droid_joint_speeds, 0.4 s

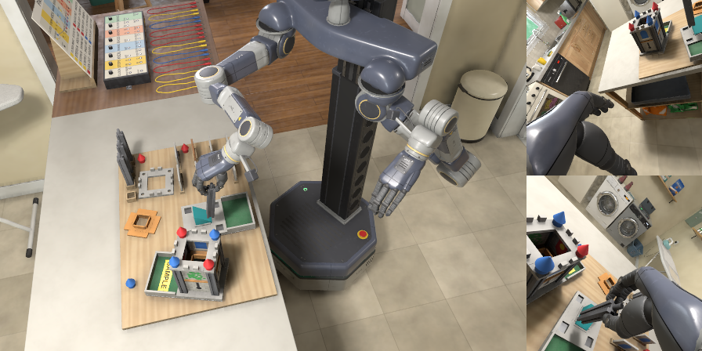R joints -11 91 -79 60 41 -110 86, 573 41 229, 4 -16 -99, 87 -48 11, 17, tips 15 30 125, 24 62 125, 6 61 125, -10 42 56, -22 42 51. L joints -77 -66 147 121 90 -113 5, 275 412 279, 0 0 -100, -100 0 0, 96, tips 15 12 123, 21 -106 124, 4 -106 125, -13 -107 122, -28 -104 102. Torso joints 545. Base. Camera 970 745 1219, -41 -49 -77, -74 67 -3

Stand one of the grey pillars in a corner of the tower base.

[-0.16, -0.14, -0.05, -0.09, -0.09, 0.04, 0.12, 0.98, 0.000, 0.000, 0.000, 0.000, 0.000, 0.000, 0.000, 0.000, 0.000, 0.000, 0.000, 0.000, 0.000, 0.000, 0.000, 0.00, 0.00, 0.00, 0.00, 0.00, 0.00, 0.00, 0.00, 0.000, 0.000, 0.000, 0.000, 0.000, 0.000, 0.000, 0.000, 0.000, 0.000, 0.000, 0.000, 0.000, 0.000, 0.000, 0.000, 0.000, 0.000, 0.000]
